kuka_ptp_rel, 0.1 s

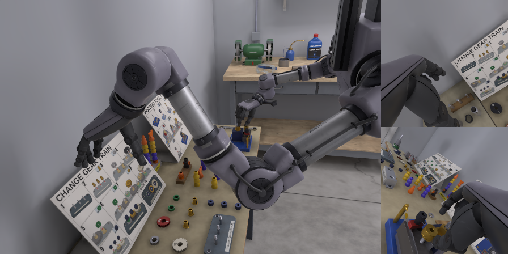R joints -14 63 93 129 -46 -84, 426 -417 108, 31 35 -88, 57 67 47, 25, tips 13 18 124, 23 73 125, 5 43 74, -11 40 66, -27 37 59. L joints 54 27 96 28 -113 3, 593 424 437, 0 0 -100, -100 0 0, 96, tips 15 12 123, 26 -105 124, 5 -106 125, -16 -106 122, -40 -102 103. Torso joints 649. Base. Camera 272 868 759, 28 -85 -45, -96 -28 -8

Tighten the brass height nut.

R: PTP_REL {A1 -0.88, A2 0.61, A3 0.56, A4 1.01, A5 0.75, A6 -0.65}
R: GRIP(24.1)
L: PTP_REL {A1 0.05, A2 -0.02, A3 -0.06, A4 -0.04, A5 0.02, A6 -0.03}
